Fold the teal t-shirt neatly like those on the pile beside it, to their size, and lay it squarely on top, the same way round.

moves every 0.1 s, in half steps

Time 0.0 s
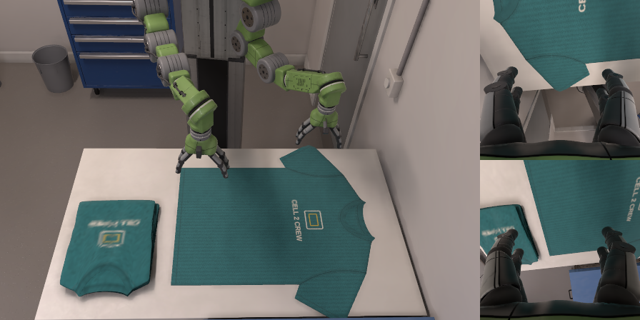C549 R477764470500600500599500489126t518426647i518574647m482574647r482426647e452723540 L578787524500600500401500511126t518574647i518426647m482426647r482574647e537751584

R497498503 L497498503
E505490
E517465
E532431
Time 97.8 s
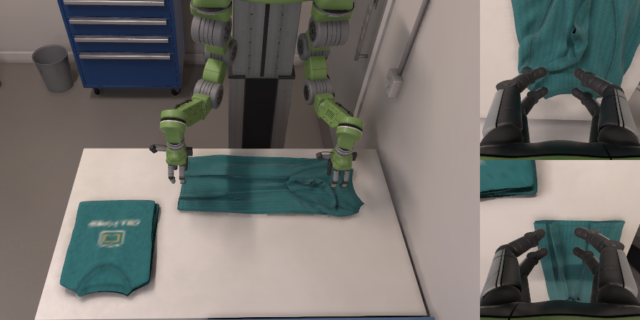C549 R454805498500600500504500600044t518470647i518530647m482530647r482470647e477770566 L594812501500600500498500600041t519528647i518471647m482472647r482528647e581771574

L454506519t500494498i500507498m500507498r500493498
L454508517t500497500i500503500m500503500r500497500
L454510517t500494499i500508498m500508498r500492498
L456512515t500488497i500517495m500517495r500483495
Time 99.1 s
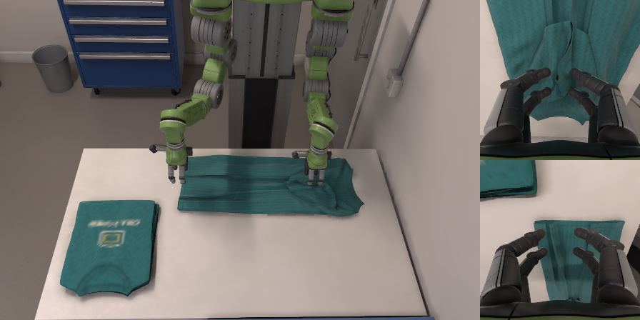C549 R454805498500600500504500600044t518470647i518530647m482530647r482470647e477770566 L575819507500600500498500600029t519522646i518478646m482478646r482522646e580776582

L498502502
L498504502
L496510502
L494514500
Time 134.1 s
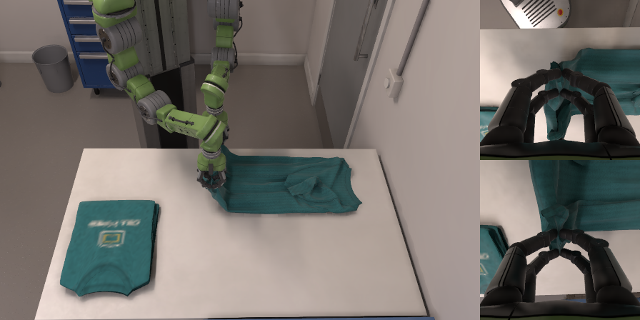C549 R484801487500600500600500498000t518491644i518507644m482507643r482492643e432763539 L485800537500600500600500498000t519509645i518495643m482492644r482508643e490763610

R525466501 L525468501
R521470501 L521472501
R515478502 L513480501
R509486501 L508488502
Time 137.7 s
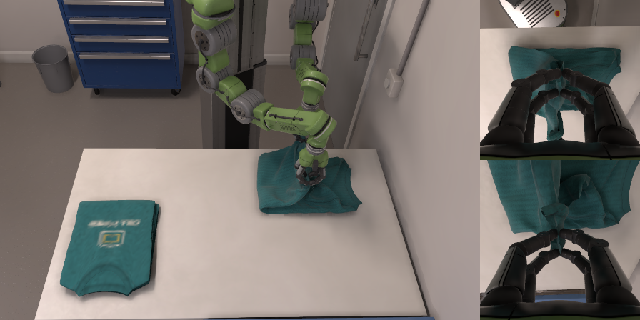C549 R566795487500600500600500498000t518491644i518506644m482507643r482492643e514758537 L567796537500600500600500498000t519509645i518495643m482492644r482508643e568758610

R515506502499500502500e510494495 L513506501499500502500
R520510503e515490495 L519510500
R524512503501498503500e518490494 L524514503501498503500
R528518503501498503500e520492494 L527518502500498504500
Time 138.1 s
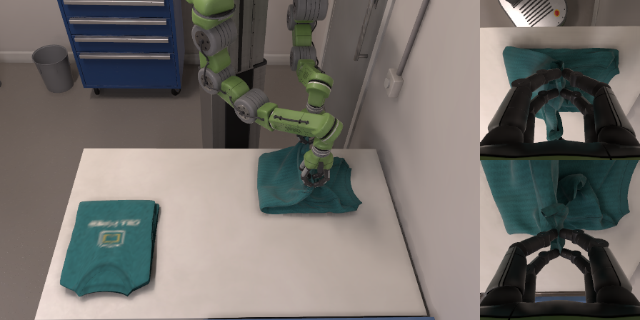C549 R570798487498600500600502498000t518491644i518506644m482507643r482492643e516757536 L571798537498600500600502498000t519509645i518495643m482492644r482508643e568760610

R532520501499498502500e524498491 L529522502e503508499
R532522501498498503500 L532524501501500503500
R532522501 L531524503500498504500
R531524503501500503500 L531524503m500540469
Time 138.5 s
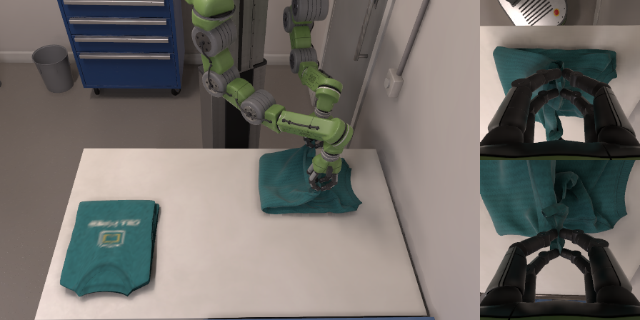C549 R578803487495600500600505499000t518491644i518506643m482506643r482492643e522757534 L578804537494600500600506500000t519509645i518495643m482492644r482508643e569762610

R531526503501500503500 L529526502498498503500
R529526502498498503500 L528528501500500504500
R528528501498498503500 L527528502500500504500
R527528502501500503500 L527528502
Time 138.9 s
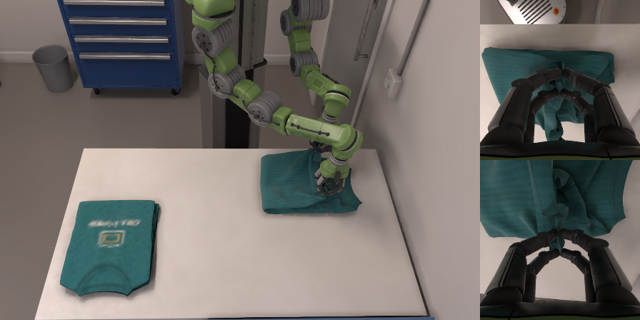C549 R585810487491600500600509500000t518491644i518506643m482506643r482492643e528757533 L585810537491600500600509500000t519509645i518495643m482492644r482508643e570765610

R525528501500500504500 L527530502501500503500
R525530501 L523530500500500504500
R523530500498500503500 L522530502500500504500
R520528503 L520528503498500503500e505502496
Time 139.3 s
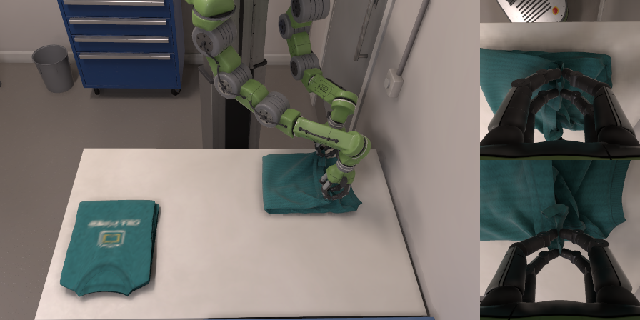C549 R590816487487599500599513500000t518491644i518506643m482506643r482492643e533756531 L590816537488599500599512500000t519509645i518495643m482492644r482508643e571768609

R515524502499500502500 L515524502498500503500
R511518502 L511518502499498502500
R508514502499500502500 L509514501
R506508501 L506510501500500500500
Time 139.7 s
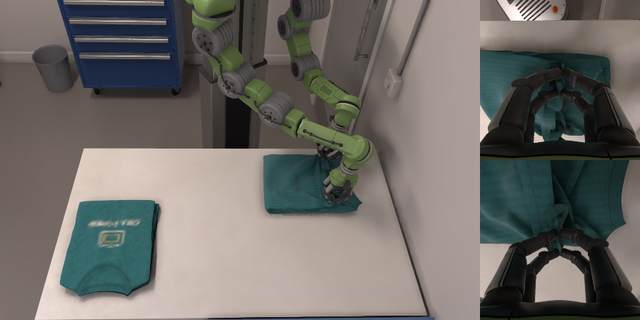C549 R592820487486599500599514500000t518491644i518506643m482506643r482492643e537755530 L592820537486599500599514501000t519509645i518495643m482492644r482508643e572768608

R502506501 L502504501
L499502502
hold
hold
hold
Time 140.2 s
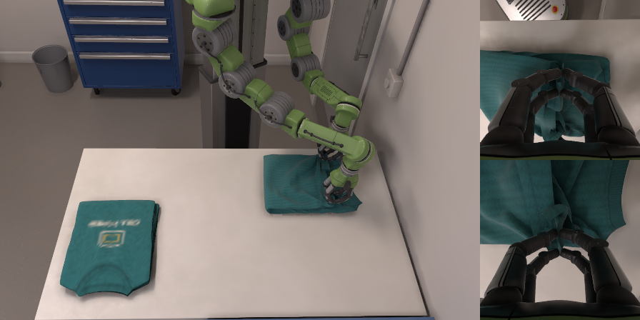C549 R593821487486599499599514500000t518491644i518506643m482506643r482492643e537755530 L593821537486599500599514500000t519509645i518495643m482492644r482508643e572769608

hold
hold
R497498501 L497498501
hold
L497498501
hold
R497498501
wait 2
R500500500 L500500500
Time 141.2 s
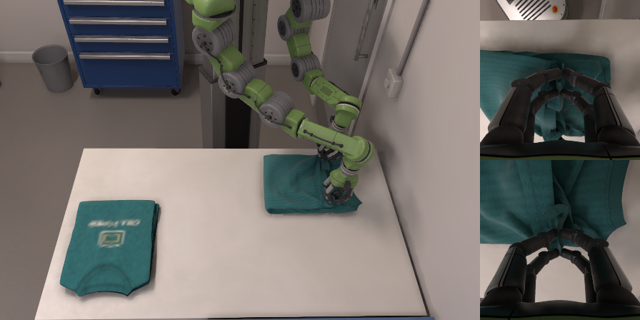C549 R593821486486599499599514500000t518491644i518506643m482506643r482492643e537755530 L593821537486599500599514500000t519509645i518495643m482492644r482508643e572769608

R504502500 L500504500
R509504501 L500508500
R512504503 L502508501
R512506503 L503508502
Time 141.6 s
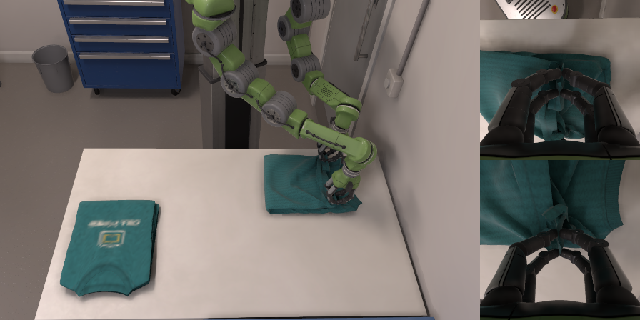C549 R595822487486599499599514500000t518491644i518506643m482506643r482492643e539753529 L593823537486599500599514500000t519509645i518495643m482492644r482508643e572769608

R513506501 L502510501
R512506500 L502510501
R509504501 L502506501
R504502500 L502504501
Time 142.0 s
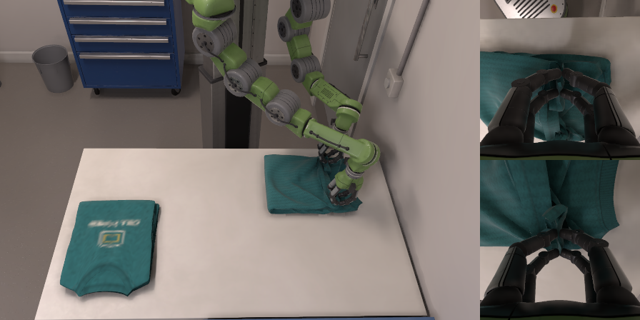C549 R598824486486599499599514500000t518491644i518506643m482506643r482492643e542751528 L594825537486599500599514500000t519509645i518495643m482492644r482508643e572770608

R503500499t500527483i500463473m500464474r500537474 Lt500472482i500535475m500538473r500463474
R502500501499500497500t500526485i500465476m500466477r500535477 L501500503t500474484i500533477m500536475r500465476
R503496502500500496500t500523487i500468479m500469480r500532480 L502498501499500497500t500476486i500530481m500533479r500468480
R502498501500500496500t500513494i500482491m500482491r500519491 L503498502500500496500t500486493i500517492m500520490r500481491
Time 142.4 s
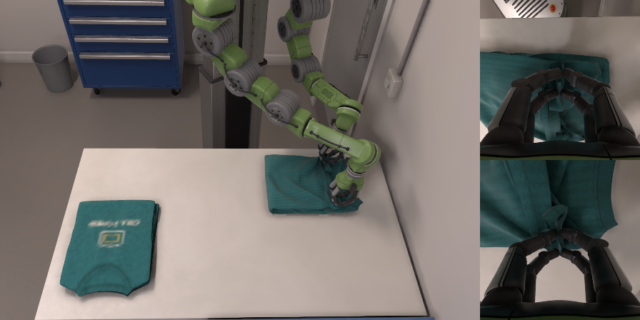C549 R599824486488599500599512500000t518491645i518506644m482507644r482492644e542751528 L595825537487599499599513500000t519510645i518494643m482492644r482508644e572770608

R502496501500500496500t500498501i500502501m500502501r500499501 L503498502500500496500t500501500i500497501m500499500r500501500
R502498501500500496500t500493502i500510503m500509503r500492503 L502498501500500496500t500507502i500489504m500492503r500508503
R503498502500500496500t500490502i500514503m500513503r500488503 L502498501500500496500t500510502i500485504m500488503r500512503
R502498501t500491501i500512502m500512502r500489502 L502498501500500496500i500487503m500489502r500512502
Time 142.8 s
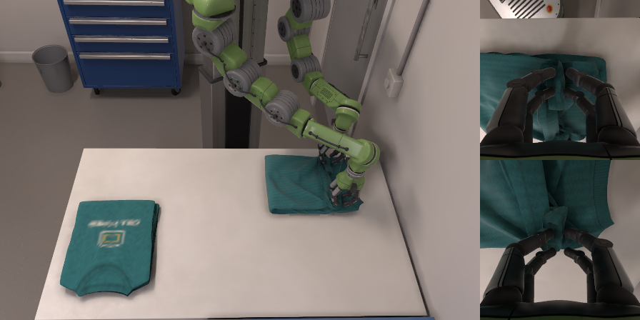C549 R600824486490600500600510500018t518483647i518517647m482516647r482484647e542752528 L596825537490600500600510500019t519518647i518483647m482483647r482516647e572770608

R502498501500500496500t500496500i500505500m500506500r500494500 L504498500i500494500m500494500r500506500
R502498501t500497500i500504500m500504500r500496500 L504498500500500496500t500503500i500496500m500496500r500504500
R502498501500500496500t500496500i500504500m500504500r500496500 Lt500504500i500497500m500496500r500504500
R503496502499500495500t500495500i500505500m500504500r500496500 L502498501499500495500t500504500i500496500m500496500r500504500
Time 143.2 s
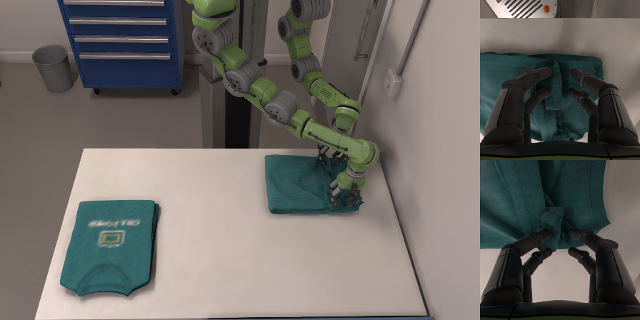C549 R601824486493600500600507500027t518478647i518522647m482521647r482479647e541752528 L597825537492600500600508500028t519522647i518478647m482478647r482522647e572770608

R502496501t500496500i500504500m500504500r500496500 L503498502t500504500i500496500m500496500r500504500
R501498503500500496500t500496500i500504500m500505500r500495500 L502498501500500496500t500504500i500495500m500496500r500504500
R502498501t500496500i500504500m500505500r500495500 L502498501500500496500t500504500i500496500m500496500r500504500
R502500501500500496500t500496500i500505500m500505500r500495500 L503498499t500504500i500495500m500495500r500505500
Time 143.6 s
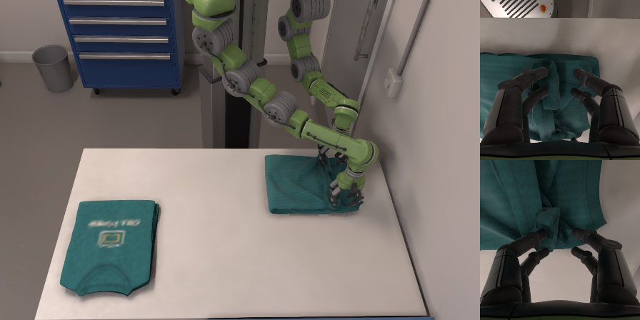C549 R602823486496600500600504500039t518472647i518527647m482528647r482472647e540754529 L598824537496600500600504500039t519528647i518473647m482473647r482527647e572770608

R504496500t500497500 L503496502500500496500
R501496503500500496500 L503496502500500496500
R501490503500500496500 L501492503500500496500
R498490503500500496500 L499488502500500496500
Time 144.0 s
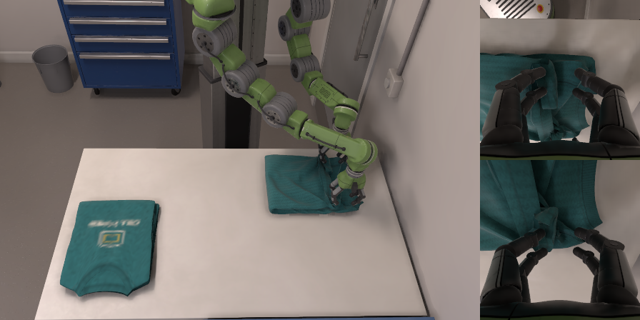C549 R603822487499600500600501500044t518470647i518530647m482530647r482470647e539754529 L599823537499600500600501500044t519530647i518470647m482470647r482530647e571770609

R499484502 L498484503
R495482504 L498482503
R498476503 L498478503
R497472505 L497472505
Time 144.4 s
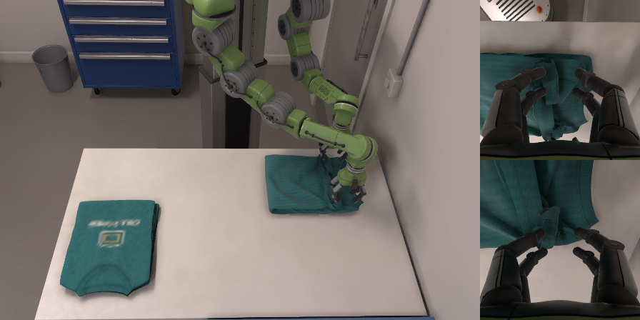C549 R603819487500600500600500500044t518470647i518530647m482530647r482470647e539755530 L599819538499600500600501500044t519530647i518470647m482470647r482530647e571769609

R494466506 L496468507
R493462507 L494464506
R493462507 L492462505
R491460506 L491460506
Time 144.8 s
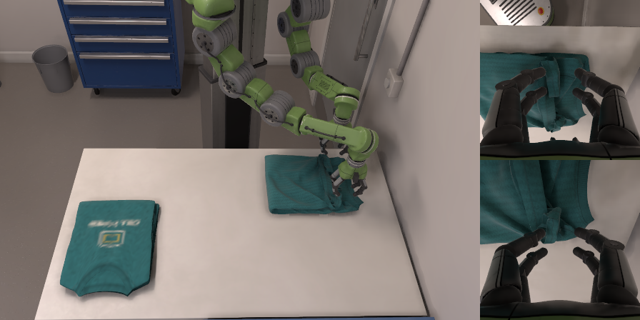C549 R602812488500600500600500500044t518470647i518530647m482530647r482470647e538754530 L598813539500600500600500500044t519530647i518470647m482470647r482530647e571766609

R489460507 L490460508
R490458508500500500500 L489460507
R490458508 L488460509500500500500
R488458509 L488458509
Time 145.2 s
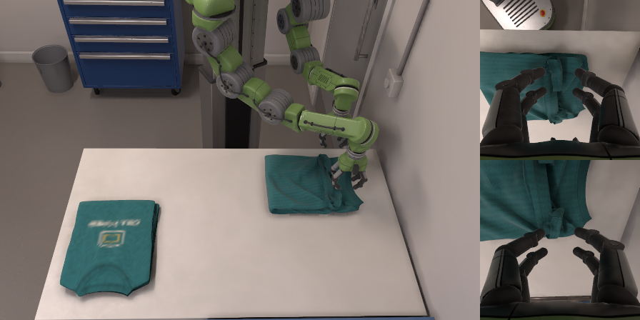C549 R600802490500600500600500500044t518470647i518530647m482530647r482470647e536753531 L596803541500600500600500500044t519530647i518470647m482470647r482530647e570762610

R489468507 L490468508
R492484505 L493484503
L497496501
hold
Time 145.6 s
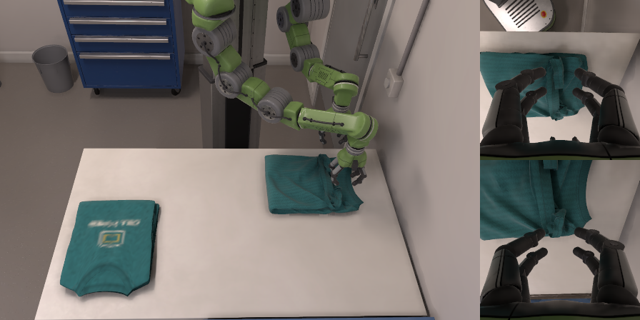C549 R599799491500600500600500500044t518470647i518530647m482530647r482470647e536752532 L595800541500600500600500500044t519530647i518470647m482470647r482530647e570759611

hold
B500500498
B500502492
B499504482
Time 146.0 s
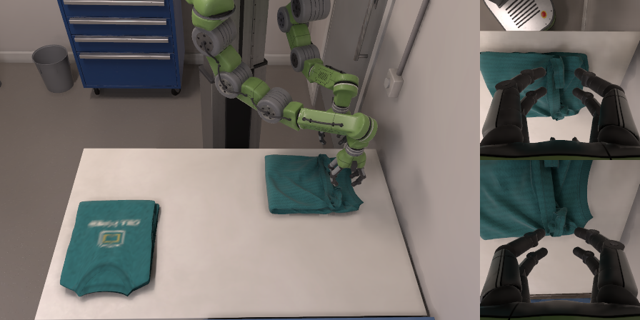C549 R598799489500600500600500498044t518470647i518530647m482530647r482470647e535752532 L595800540500600500600500499044t519530647i518470647m482470647r482530647e570759610

B499507472
B499509463
B498512454
B498514446
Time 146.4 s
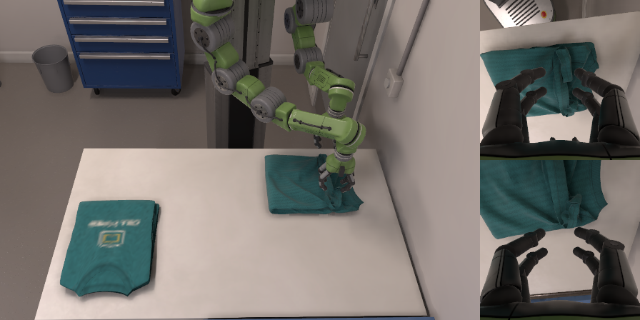C549 R589799484500600500599500489044t518470647i518530647m482530647r482470647e530752532 L590800535500600500599500489044t519530647i518470647m482470647r482530647e573759607

R499498502 B498515439
B498517433
B498518428
B498519423
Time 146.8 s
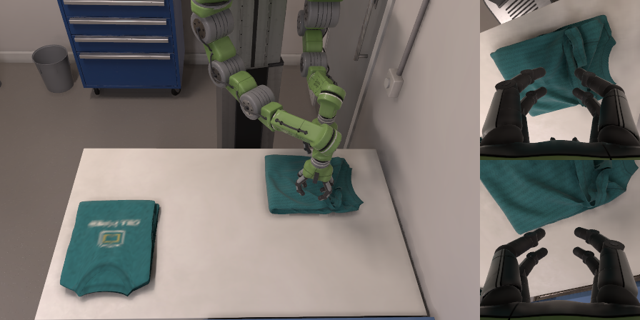C549 R566799476500600500594500467044t518470647i518530647m482530647r482470647e521752535 L579800525500600500595500467044t519530647i518470647m482470647r482530647e578759600

B498520420
B498521417
B499521416
B498521417
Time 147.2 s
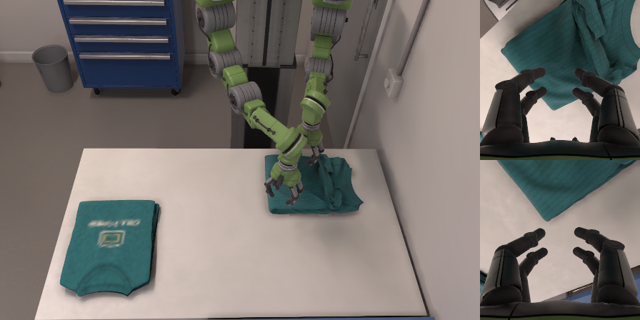C549 R540799472500600500584500445044t518470647i518530647m482530647r482470647e511752541 L564800517500600500584500445044t519530647i518470647m482470647r482530647e581759590

B498521418
B498520420
B499519423
B498517429
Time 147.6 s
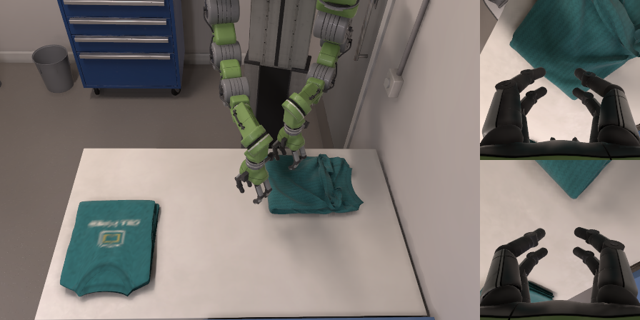C549 R515799475500600500569500427044t518470647i518530647m482530647r482470647e502752548 L549800513500600500569500428044t519530647i518470647m482470647r482530647e582759580

B498516434
B498515441
B499513448
B499511457
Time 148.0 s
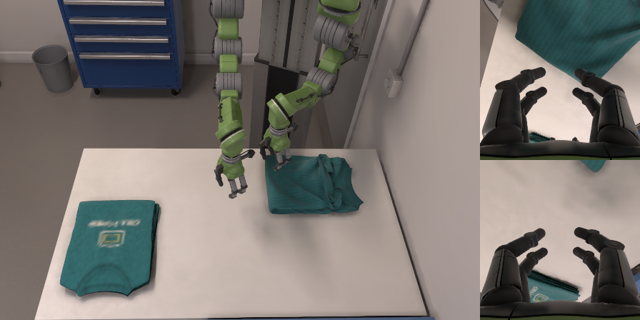C549 R497799481500600500556500417044t518470647i518530647m482530647r482470647e497752556 L537800512500600500556500417044t519530647i518470647m482470647r482530647e581759572

B499509465
B499506474
B499504484
B499502493
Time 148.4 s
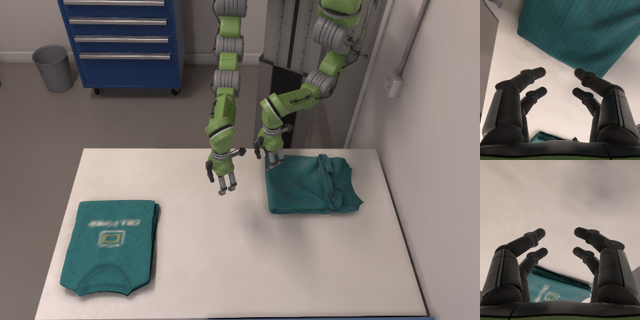C549 R491799483500600500550500413044t518470647i518530647m482530647r482470647e495752559 L532800512500600500550500413044t519530647i518470647m482470647r482530647e580759569

hold
hold
hold
hold
R500498504
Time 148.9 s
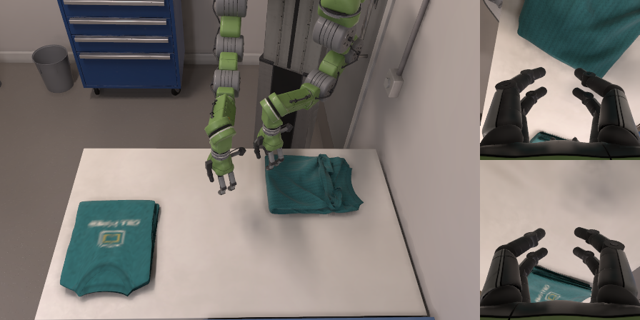C549 R491799484500600500550500413044t518470647i518530647m482530647r482470647e495752559 L532800512500600500550500413044t519530647i518470647m482470647r482530647e580759569

R502498508500498500500 L500498500500498500500
R502498512499496498500 L501498497499496498500
R502498517499494498500 L502498495499494498500
R504500523499492498500 L501500490499490498500
